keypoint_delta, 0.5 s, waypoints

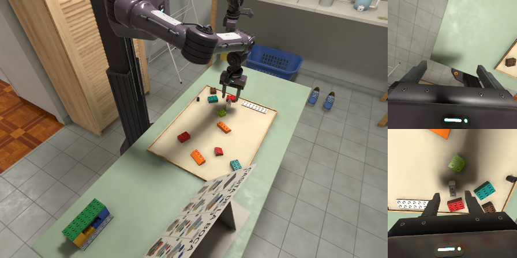R 182 716 865, 0 100 0, -92 0 38, 54. L 204 618 1229, 0 100 0, -22 0 -97, 110. Base. Camera 795, 1 74 68, 100 -1 0

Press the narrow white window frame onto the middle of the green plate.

R498530499486499506516499493 L500500500 B500500500
